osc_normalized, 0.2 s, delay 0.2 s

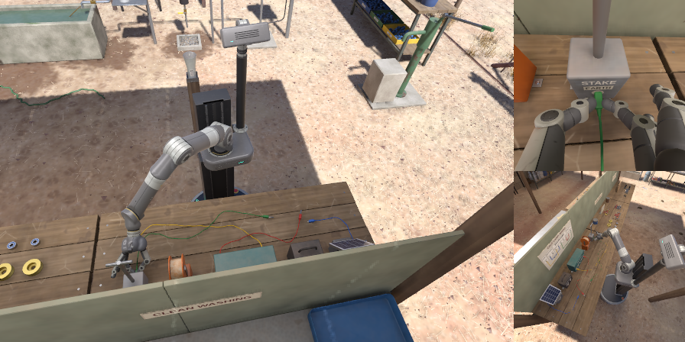R 562 -559 64, 67 -19 -72, -24 -97 3, 7, tips 0 -17 174, 30 95 177, 0 14 177, -30 94 177. Camera 1230 -259 1554, -57 24 -79, 32 94 6

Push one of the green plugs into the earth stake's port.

[-0.007, -0.004, 0.000, 0.000, 0.000, -0.002, 0.88, 0.000, -0.078, 0.029, 0.000, 0.000, 0.000, 0.000, 0.124, 0.055, 0.000, 0.000, 0.000]
